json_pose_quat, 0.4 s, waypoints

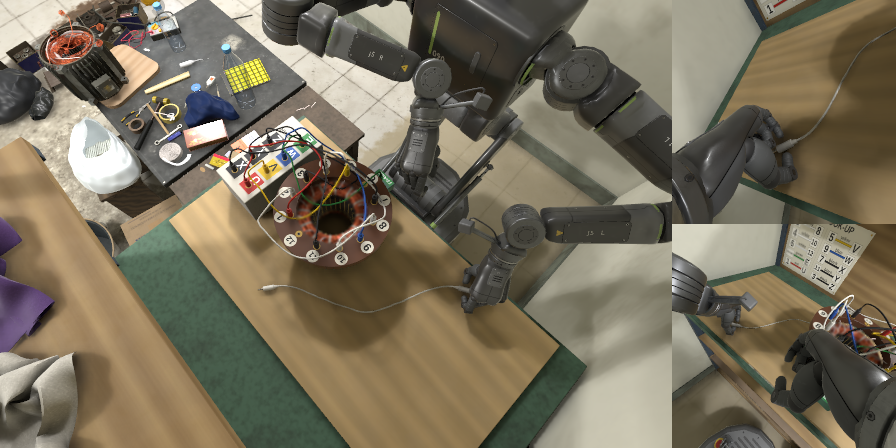R 303 153 153, -12 32 -94, 94 34 0, 14, tips 18 27 107, 17 67 108, 6 43 74, -10 40 66, -22 39 60. L 376 376 13, 8 -12 -99, -82 -57 0, 15, tips 18 -26 107, 17 -67 108, 7 -43 73, -10 -40 63, -22 -40 57. Base. Camera 687 294 832, -23 -29 -93, -74 67 -2
{"right": {"position": [0.303, 0.153, 0.153], "rotation": [0.142, -0.565, -0.807, -0.100], "gripper": 0.014, "thumb": [0.018, 0.027, 0.107], "index": [0.017, 0.067, 0.108], "middle": [0.006, 0.043, 0.074], "ring": [-0.010, 0.040, 0.066], "little": [-0.022, 0.039, 0.060]}, "left": {"position": [0.376, 0.376, 0.013], "rotation": [0.034, 0.885, -0.460, 0.062], "gripper": 0.015, "thumb": [0.018, -0.026, 0.107], "index": [0.017, -0.067, 0.108], "middle": [0.007, -0.043, 0.073], "ring": [-0.010, -0.040, 0.063], "little": [-0.022, -0.040, 0.057]}, "base": [0.000, 0.000, 0.000]}

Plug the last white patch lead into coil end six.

{"right": {"rotation": [0.142, -0.565, -0.806, -0.101], "little": [-0.021, 0.039, 0.060]}, "left": {"position": [0.382, 0.374, 0.058], "rotation": [0.032, 0.866, -0.496, 0.060], "index": [0.018, -0.068, 0.108], "middle": [0.007, -0.044, 0.074], "ring": [-0.010, -0.040, 0.066], "little": [-0.022, -0.039, 0.059]}}
